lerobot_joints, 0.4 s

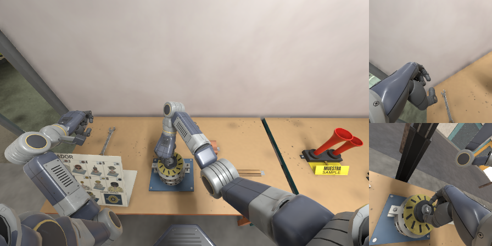R joints -29 49 -1 42 31 -114 -122, 416 69 184, -1 -1 -100, -93 35 1, 17, tips 15 24 125, 15 69 125, 7 44 74, -10 40 66, -21 39 60. L joints 31 17 11 110 35 -78 -35, 494 390 331, 41 0 -91, -91 0 -41, 9, tips 17 -30 106, 18 -64 108, 7 -44 74, -10 -40 66, -21 -39 60. Torso joints 803. Base. Head 0 50. Camera 111 2 810, 64 0 -77, 0 -100 0
{"right_j1.pos": -29.2, "right_j2.pos": 49.4, "right_j3.pos": -0.7, "right_j4.pos": 42.2, "right_j5.pos": 31.3, "right_j6.pos": -114.5, "right_j7.pos": -122.1, "right_grip.pos": 18, "right_thumb_x.pos": 15.3, "right_thumb_y.pos": 24.4, "right_thumb_z.pos": 124.8, "right_index_x.pos": 15.3, "right_index_y.pos": 69.0, "right_index_z.pos": 125.3, "right_middle_x.pos": 6.7, "right_middle_y.pos": 44.0, "right_middle_z.pos": 73.7, "right_ring_x.pos": -9.8, "right_ring_y.pos": 40.5, "right_ring_z.pos": 66.0, "right_little_x.pos": -20.9, "right_little_y.pos": 38.8, "right_little_z.pos": 59.7, "left_j1.pos": 31.4, "left_j2.pos": 17.1, "left_j3.pos": 11.3, "left_j4.pos": 109.9, "left_j5.pos": 35.1, "left_j6.pos": -77.9, "left_j7.pos": -35.4, "left_grip.pos": 10, "left_thumb_x.pos": 17.5, "left_thumb_y.pos": -29.8, "left_thumb_z.pos": 106.3, "left_index_x.pos": 17.9, "left_index_y.pos": -64.2, "left_index_z.pos": 108.2, "left_middle_x.pos": 6.5, "left_middle_y.pos": -43.9, "left_middle_z.pos": 74.2, "left_ring_x.pos": -9.7, "left_ring_y.pos": -40.2, "left_ring_z.pos": 66.3, "left_little_x.pos": -21.2, "left_little_y.pos": -39.4, "left_little_z.pos": 59.6, "t1.pos": 803.1, "forward.pos": 0.0, "left.pos": 0.0, "turn_left.pos": 0.0, "pan.pos": 0.1, "tilt.pos": 49.9}

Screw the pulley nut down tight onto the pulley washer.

{"right_j1.pos": -29.3, "right_j2.pos": 48.1, "right_j3.pos": -0.3, "right_j4.pos": 44.5, "right_j5.pos": 31.3, "right_j6.pos": -113.9, "right_j7.pos": -120.9, "right_grip.pos": 7, "right_thumb_x.pos": 15.3, "right_thumb_y.pos": 30.1, "right_thumb_z.pos": 123.9, "right_index_x.pos": 15.3, "right_index_y.pos": 60.4, "right_index_z.pos": 125.4, "right_middle_x.pos": 6.6, "right_middle_y.pos": 44.1, "right_middle_z.pos": 73.0, "right_ring_x.pos": -9.8, "right_ring_y.pos": 40.6, "right_ring_z.pos": 66.0, "right_little_x.pos": -20.6, "right_little_y.pos": 38.7, "right_little_z.pos": 59.7, "left_j1.pos": 31.4, "left_j2.pos": 17.1, "left_j3.pos": 11.3, "left_j4.pos": 109.9, "left_j5.pos": 35.1, "left_j6.pos": -77.9, "left_j7.pos": -35.4, "left_grip.pos": 10, "left_thumb_x.pos": 17.4, "left_thumb_y.pos": -29.6, "left_thumb_z.pos": 106.4, "left_index_x.pos": 17.9, "left_index_y.pos": -64.3, "left_index_z.pos": 108.1, "left_middle_x.pos": 6.5, "left_middle_y.pos": -43.9, "left_middle_z.pos": 74.3, "left_ring_x.pos": -10.4, "left_ring_y.pos": -40.3, "left_ring_z.pos": 66.2, "left_little_x.pos": -20.8, "left_little_y.pos": -39.9, "left_little_z.pos": 59.6, "t1.pos": 803.1, "forward.pos": 0.1, "left.pos": 0.0, "turn_left.pos": 0.0, "pan.pos": 0.1, "tilt.pos": 49.9}
